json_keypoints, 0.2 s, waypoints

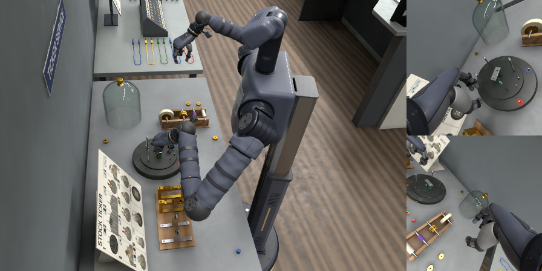R 381 -410 333, 1 0 -100, 87 50 1, 23, tips 15 21 124, 15 73 125, 7 44 74, -10 40 66, -21 39 59. L 404 46 162, 2 0 -100, -92 39 -2, 25, tips 15 -28 124, 24 -67 125, 6 -68 125, -10 -40 65, -21 -39 59. Base. Camera 251 1100 1311, -1 -72 -70, -99 -7 8
{"right": {"points": [380.4, -410.5, 452.7, 362.8, -421.2, 332.5, 399.9, -399.8, 332.8], "thumb": [15.0, 20.6, 124.2], "index": [15.1, 73.1, 124.9], "middle": [6.6, 43.9, 73.8], "ring": [-10.0, 40.0, 66.0], "little": [-21.3, 38.8, 59.5]}, "left": {"points": [401.1, 46.2, 281.5, 383.3, 54.3, 161.0, 424.6, 36.9, 162.0], "thumb": [15.2, -27.6, 123.8], "index": [23.8, -66.5, 124.9], "middle": [6.2, -68.3, 124.7], "ring": [-10.0, -40.0, 65.4], "little": [-21.5, -39.0, 58.9]}, "base": [0.0, 0.0, 0.000]}

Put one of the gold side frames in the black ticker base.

{"right": {"points": [380.4, -410.5, 452.5, 362.7, -421.2, 332.4, 399.8, -399.8, 332.6], "thumb": [15.2, 20.7, 124.2], "index": [15.1, 72.2, 124.9], "middle": [6.6, 43.7, 73.5], "ring": [-10.1, 40.3, 65.4], "little": [-21.0, 38.8, 59.5]}, "left": {"points": [393.2, 67.0, 276.4, 375.8, 78.1, 156.1, 414.2, 54.7, 156.7], "thumb": [15.2, -25.6, 124.8], "index": [23.8, -68.5, 125.9], "middle": [6.2, -68.3, 125.7], "ring": [-10.0, -40.0, 66.4], "little": [-21.5, -39.0, 59.9]}}
